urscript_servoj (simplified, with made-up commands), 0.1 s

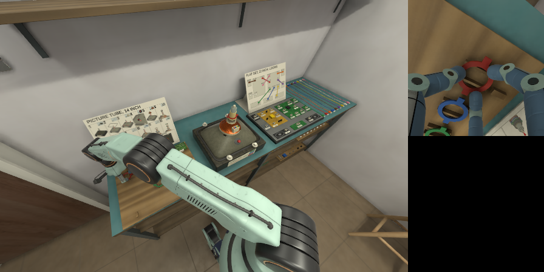R joints -37 63 51 -6 59 38, 507 412 32, 0 1 -100, 100 3 0, 33, tips 0 -23 147, 22 12 147, -22 13 147. Torso joints 236. Base. Camera 42 174 739, 56 -29 -77, -46 -89 0
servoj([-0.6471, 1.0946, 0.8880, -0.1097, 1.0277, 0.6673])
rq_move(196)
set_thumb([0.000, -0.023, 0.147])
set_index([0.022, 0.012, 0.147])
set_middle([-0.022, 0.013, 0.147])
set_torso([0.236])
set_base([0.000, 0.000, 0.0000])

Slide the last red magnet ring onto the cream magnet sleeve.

servoj([-0.6472, 1.0949, 0.8867, -0.1100, 1.0301, 0.6677])
rq_move(222)
set_thumb([0.000, -0.012, 0.142])
set_index([0.006, 0.004, 0.140])
set_middle([-0.008, 0.004, 0.140])
